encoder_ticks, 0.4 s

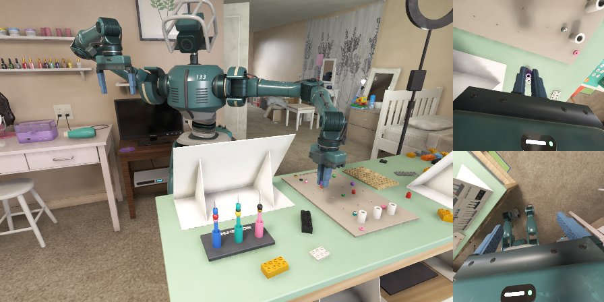R joints 138 43 -107 106 -53 97 -120, 377 -177 404, 0 0 -100, 0 -100 0, 110. L joints 91 82 -103 79 93 -78 -57, 403 570 120, 0 0 -100, 80 60 0, 12. Torso joints 396. Base. Camera 1187 414 504, -92 -21 -35, -22 98 -1
3614,2538,828,3259,1445,3149,685,110,3082,2985,879,2950,3101,1156,1402,12,396,0,0,2048

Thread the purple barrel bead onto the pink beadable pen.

3617,2538,826,3258,1447,3149,685,110,3142,2826,853,2875,3127,1122,1210,0,396,0,0,2048
